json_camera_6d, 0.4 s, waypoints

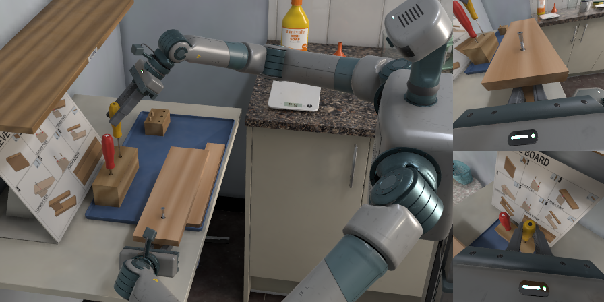R -308 -91 1785, -66 72 20, -35 -53 77, 27. L -154 228 1627, 15 -17 97, 99 9 -14, 18. Base. Camera 1136, 0 -83 -56
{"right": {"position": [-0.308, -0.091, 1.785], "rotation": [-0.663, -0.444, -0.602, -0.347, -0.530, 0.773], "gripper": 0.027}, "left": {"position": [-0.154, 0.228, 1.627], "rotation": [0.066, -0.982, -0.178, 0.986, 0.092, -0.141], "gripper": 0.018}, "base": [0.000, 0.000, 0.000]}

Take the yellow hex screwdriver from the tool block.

{"right": {"position": [-0.289, -0.112, 1.722], "rotation": [-0.660, -0.435, -0.612, -0.366, -0.526, 0.768], "gripper": 0.000}, "left": {"position": [-0.154, 0.230, 1.628], "rotation": [0.065, -0.983, -0.173, 0.986, 0.090, -0.142], "gripper": 0.000}, "base": [0.000, 0.000, 0.000]}
